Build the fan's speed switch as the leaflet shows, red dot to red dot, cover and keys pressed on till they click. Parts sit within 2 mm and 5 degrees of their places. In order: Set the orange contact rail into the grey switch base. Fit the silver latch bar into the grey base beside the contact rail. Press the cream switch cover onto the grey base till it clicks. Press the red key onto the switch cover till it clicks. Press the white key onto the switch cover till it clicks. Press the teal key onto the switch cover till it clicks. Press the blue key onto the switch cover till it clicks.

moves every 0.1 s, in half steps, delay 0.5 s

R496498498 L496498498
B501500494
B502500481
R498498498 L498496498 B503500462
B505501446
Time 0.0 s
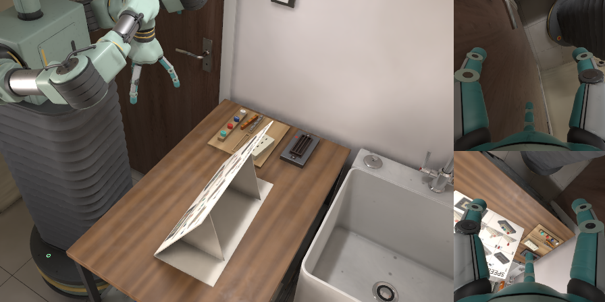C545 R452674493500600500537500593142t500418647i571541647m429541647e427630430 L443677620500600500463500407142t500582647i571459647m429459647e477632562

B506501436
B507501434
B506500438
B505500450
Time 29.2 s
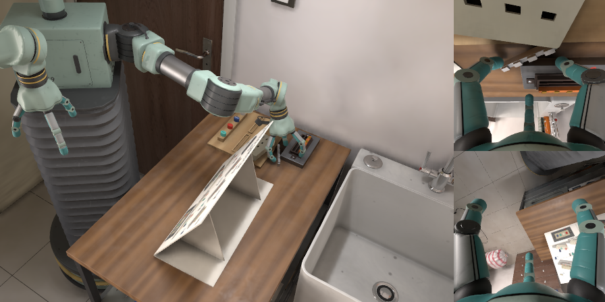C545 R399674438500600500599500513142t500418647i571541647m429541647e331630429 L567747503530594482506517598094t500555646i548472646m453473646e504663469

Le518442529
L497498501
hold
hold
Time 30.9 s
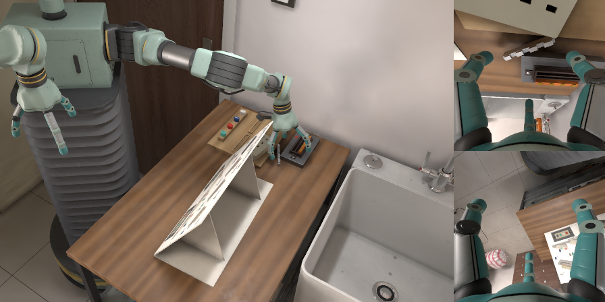C545 R399674438500600500599500513142t500418647i571541647m429541647e331630429 L568741504524596488488516598128t500572647i562464647m438464647e507648473

L499520502
L499520502500498500500
L499520502
L498518499
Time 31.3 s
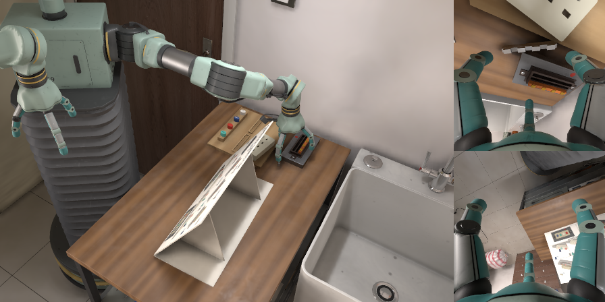C545 R399674438500600500599500513142t500418647i571541647m429541647e331630429 L569741504514599498461508592128t500572647i562464647m438464647e507654472

L497512494
L496504486
L495498481
L496498479
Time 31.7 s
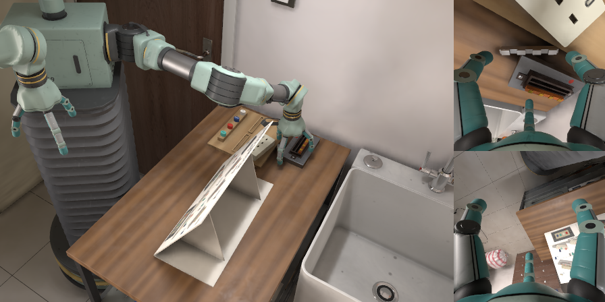C545 R399674438500600500599500513142t500418647i571541647m429541647e331630429 L569745505512599499456506590128t500572647i562464647m438464647e507657472

L496496479
L496496479
L496496479
L496496479
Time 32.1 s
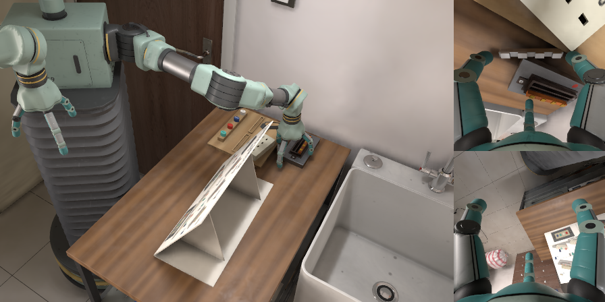C545 R399674438500600500599500513142t500418647i571541647m429541647e331630429 L569748504512599499456506590128t500572647i562464647m438464647e507659472

L496496479
L496496482
L498496495
L498496508
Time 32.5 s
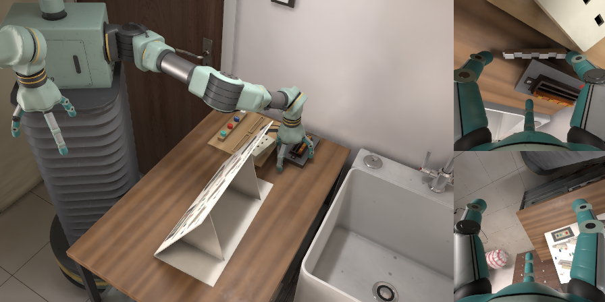C545 R399674438500600500599500513142t500418647i571541647m429541647e331630429 L569748500512599499456506590128t500572647i562464647m438464647e505660470

L498496515
hold
hold
hold
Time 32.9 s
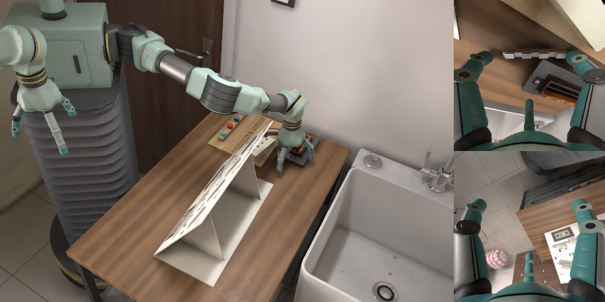C545 R399674438500600500599500513142t500418647i571541647m429541647e331630429 L569748495512599499456506590128t500572647i562464647m438464647e504660468

hold
L496498500499500493500e497498494
L495498502498500487500
L492496502497500480500
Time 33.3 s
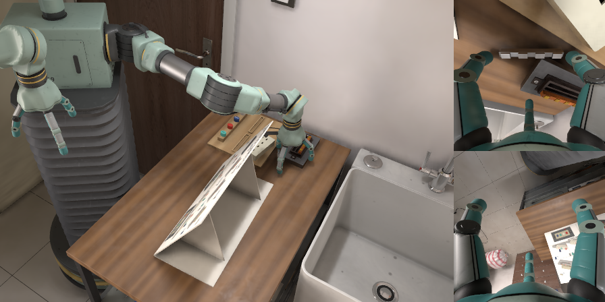C545 R399674438500600500599500513142t500418647i571541647m429541647e331630429 L569748497512599499456506590128t500572647i562464647m438464647e504660469

L490498506498500478500
L490502506498500483500
L493506505
L495506504500500496500
hold
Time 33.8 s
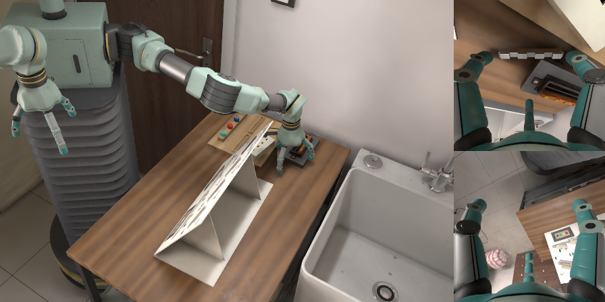C545 R399674438500600500599500513142t500418647i571541647m429541647e331630429 L569748497516599499456508590128t500572647i562464647m438464647e503659467

hold
Lt500495500i497502500m504502500
Lt500487500i490506500m511506500
Li490506500
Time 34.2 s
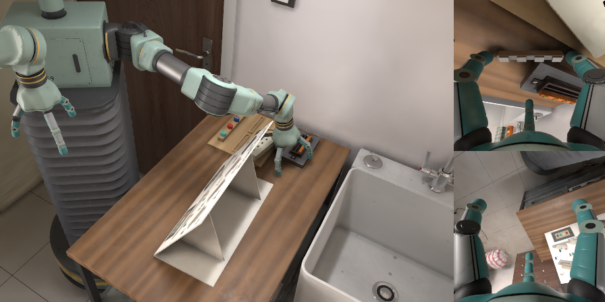C545 R399674438500600500599500513142t500418647i571541647m429541647e331630429 L568749497525597498457513590128t500572647i562464647m438464647e501659465

Li490506500m510506500
Lt500503501i498503501m501501501
Lt500499501i494506501m503502501
hold
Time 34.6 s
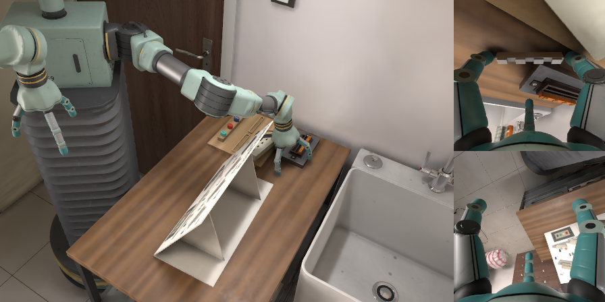C545 R399674438500600500599500513142t500418647i571541647m429541647e331630429 L568749498526597498458513590118t500566647i559466647m442466647e500660464

L495496502t500492500i492506500m507504500
L492496502t500491500i492506500
Lt500491500i493507500
Lt500493501i494509501m502501500
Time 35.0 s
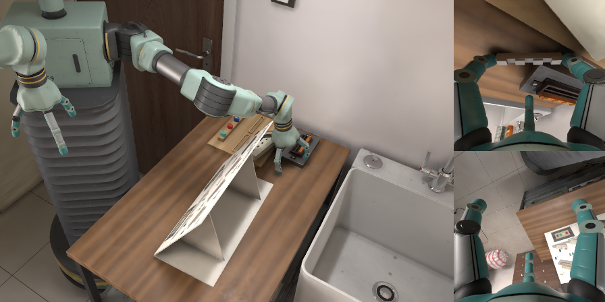C545 R399674438500600500599500513142t500418647i571541647m429541647e331630429 L568749497526597499457513590110t500566647i555468647m449470647e500660464

Li494510501
hold
hold
L497476501
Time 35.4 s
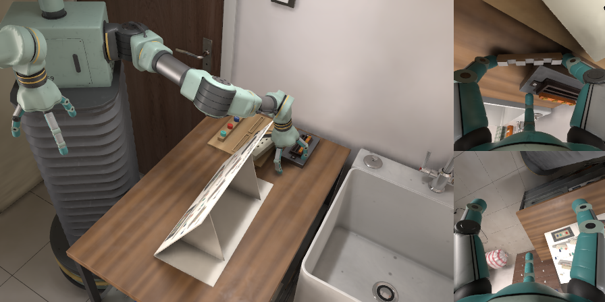C545 R399674438500600500599500513142t500418647i571541647m429541647e331630429 L567749498526597498457513590103t500564647i553466646m455474647e500660464

L499452502
L507422508500506500500
L519408520500516500500t499493500i494510501e515434522
L545424539502536501500e545442555
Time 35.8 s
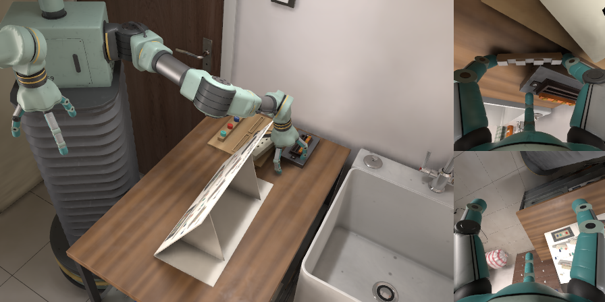C545 R399674438500600500599500513142t500418647i571541647m429541647e331630429 L567749498526597498458513590103t500565647i554467647m456474647e500660464

L570454560501554503500
L582486571501562503500
L579508567502560501500
L558526548501544498500
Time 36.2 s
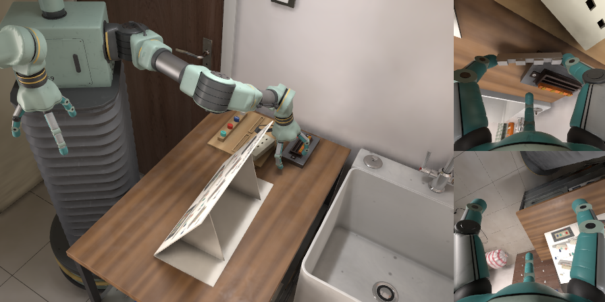C545 R399674438500600500599500513142t500418647i571541647m429541647e331630429 L568741498526597498459513590103t500565647i554467647m456474647e500655464

L533534530501528498500
L511524513
L502510505498506499500
hold
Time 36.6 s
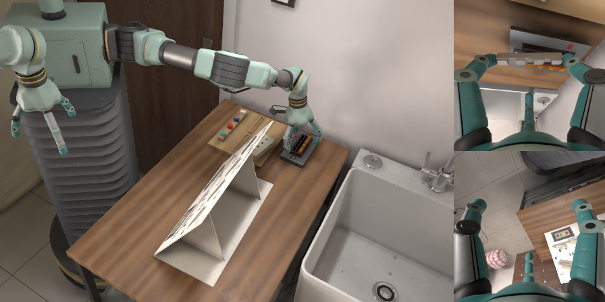C545 R399674438500600500599500513142t500418647i571541647m429541647e331630429 L579734507523597491488512599104t500565647i555468647m456474647e510647477

hold
hold
hold
hold
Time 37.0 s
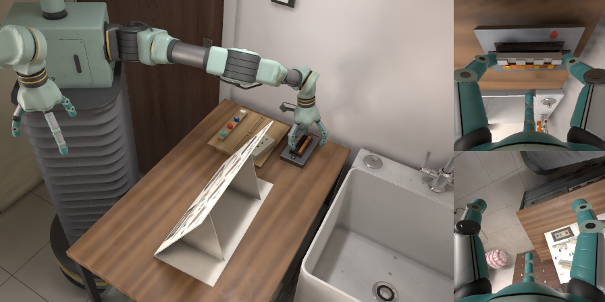C545 R399674438500600500599500513142t500418647i571541647m429541647e330630429 L585739512521597488505511599104t500565647i555468647m456474647e517651489

L497500501501496498500
L497504501500494496500
L497510501
L497512501
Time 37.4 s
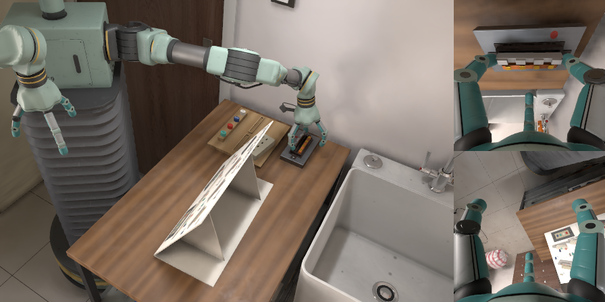C545 R399674438500600500599500513142t500418647i571541647m429541647e331630429 L586740512521597487505512599104t500565647i555468647m456474647e518651489

L497508501
hold
hold
hold
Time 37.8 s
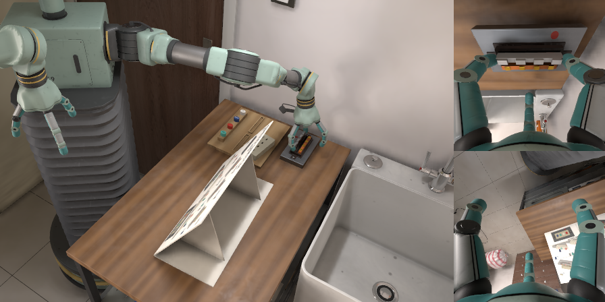C545 R399674438500600500599500513142t500418647i571541647m429541647e331630429 L586741512523597488503512599104t500565647i555468647m456474647e517652488

hold
L498498503
L499500502t499495501i495507501
Lt500498500i498502500
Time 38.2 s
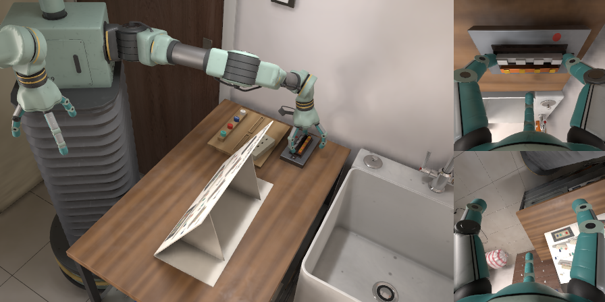C545 R399674438500600500599500513142t500418647i571541647m429541647e331630429 L586742512523597488503512599104t500565647i555468647m456474647e517653488

L497500501t500501500i501500500m499500500
Lt500502500i502499500m498499500
Lt500503500i503499500m496498500
Lt500504500i504498500m495497500
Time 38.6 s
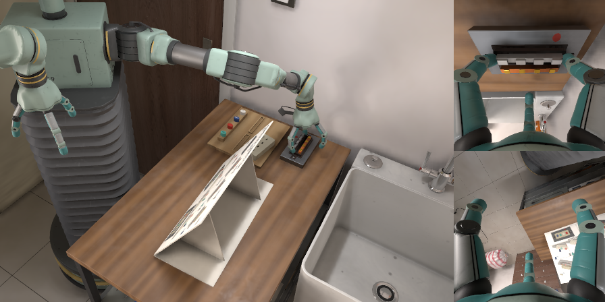C545 R399674438500600500599500513142t500418647i571541647m429541647e331630429 L586742512523597488503512599104t500565647i555468647m456474647e517653489

Lt500510500i511494500m484490500
Lt500509499i512494499
Lt500502500i506497500m489494499
Lt500497500i498501500
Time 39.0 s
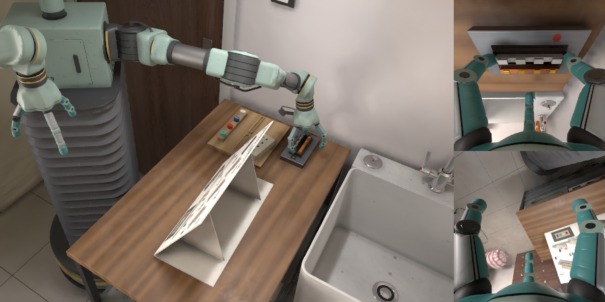C545 R399674438500600500599500513142t500418647i571541647m429541647e331630429 L586743512523597488503512599108t500567647i557467646m454474647e518653489

Lt500496500i494503500
Lt500498500i495503500
hold
hold
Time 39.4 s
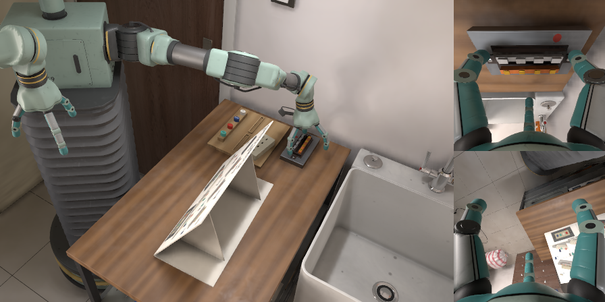C545 R399674438500600500599500513142t500418647i571541647m429541647e331630429 L586743512523597488503512599134t500576646i568461646m439465647e517654488

L496474503
L489454503502500501500t500497500i496503500m503502500
L458444502504504505500t500489500i489506500m510506500
L421452502508508509500i489506500
L389468502510512515500t500491500i489506500m510505500e459448450
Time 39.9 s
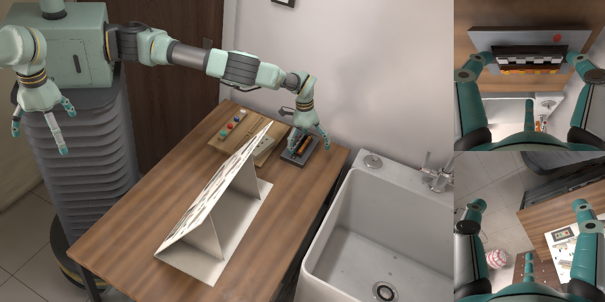C545 R399674438500600500599500513142t500418647i571541647m429541647e331630429 L586743512523597488503512599128t500572646i562464646m438464647e517653488

L374482503513514519500t500494500i495503500m510505500e456454448
L370492503512514520500t500495500i495503500m504502500e456460452
L369498504513514521500t500494500i495503500m504502500e456470452
L376504504512514520500i499501500m500500499e460480457
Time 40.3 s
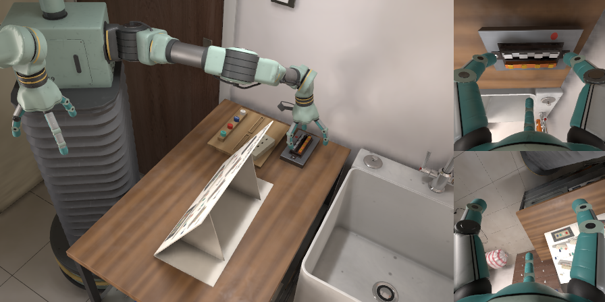C545 R399674438500600500599500513142t500418647i571541647m429541647e331630429 L580736512521597490504510599109t500564646i553469646m445469647e514647484

L388512503511512518500t500494500i487507499m513508498e464488462
L416524503507510513500t500501500i499501500m502502500e477504471
L443534503504506509500t500498500e491518483
L473528503
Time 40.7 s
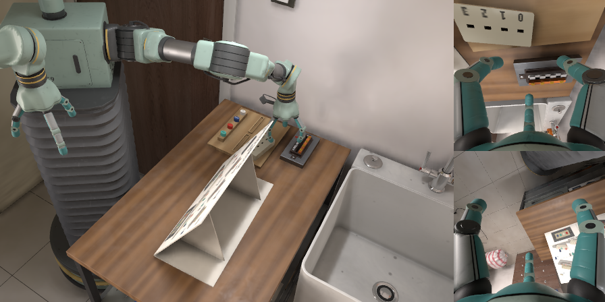C545 R399674438500600500599500513142t500418647i571541647m429541647e331630429 L559734512510599495511503599094t500556646i546473646m453472647e507639476

hold
hold
hold
hold
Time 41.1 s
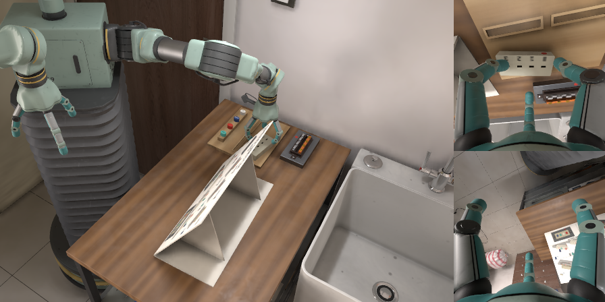C545 R399674438500600500599500513142t500418647i571541647m429541647e331630429 L544737512502600500517500599083t500553646i541476646m459476646e503637471

L496510503
L496526503500502500500
L496538503
L497538501
L497524501
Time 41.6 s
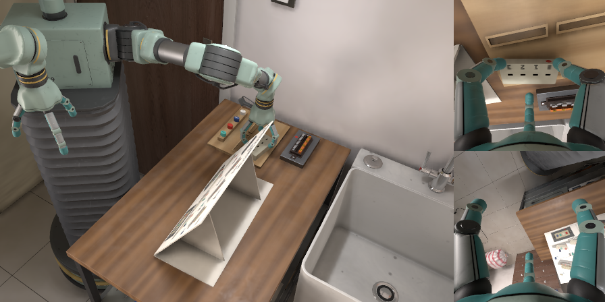C545 R399674438500600500599500513142t500418647i571541647m429541647e331630429 L542740512500600500518500598086t500551646i544475646m456475647e503639471

hold
hold
Lt500496500i496502500m504502500
Lt500488500i489506500m511506500
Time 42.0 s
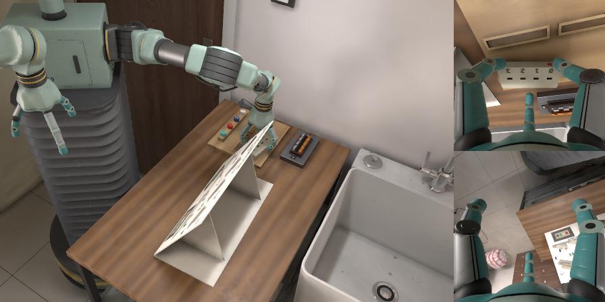C545 R399674438500600500599500513142t500418647i571541647m429541647e331630429 L541744512500600500519500598086t500551646i544475646m456475647e504642471

Lt500488500
L499498502t500496500i498501500m502501500
Lt500498499i496502499m505503499
Lt500495499i492504499m509505498
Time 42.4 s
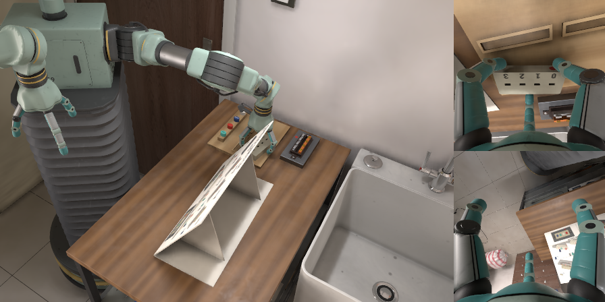C545 R399674438500600500599500513142t500418647i571541647m429541647e331630429 L541747512500600500519500598086t500551646i544475646m456475647e504645471

hold
Lt500493499i492504499m510506498
hold
hold
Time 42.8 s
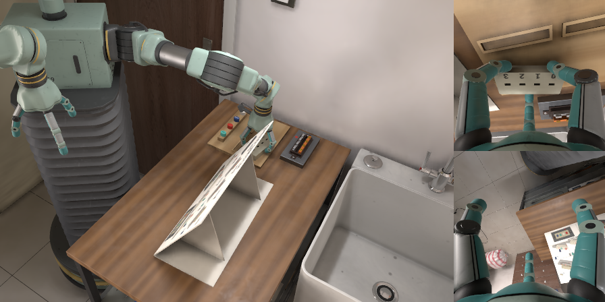C545 R399674438500600500599500513142t500418647i571541647m429541647e331630429 L541747512500600500519500598068t500542646i536479646m463478647e505645471

Li493502499
hold
L497494501i493501499
L497478501
L501456503
L518434505500498500500
L540426506500494500500
L573440509500490500500
